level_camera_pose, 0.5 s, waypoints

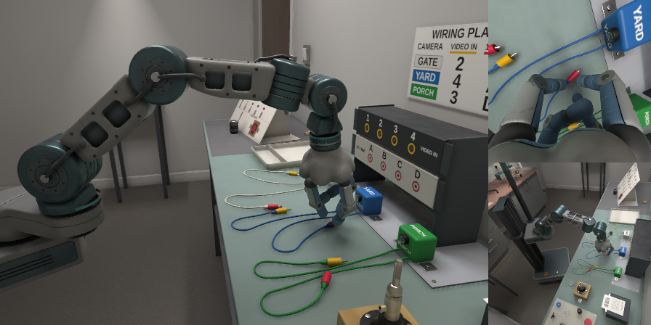R 173 352 630, 12 99 7, 50 0 -86, 21, tips 0 -20 157, 30 0 158, 0 20 157, 24 0 98. Base. Camera 393, -1 34 94, 100 3 0
R543588408512599507550500414021t500500500i500500500m500500500r500500500 B500500500

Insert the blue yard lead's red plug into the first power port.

R545592411507600504550500413021
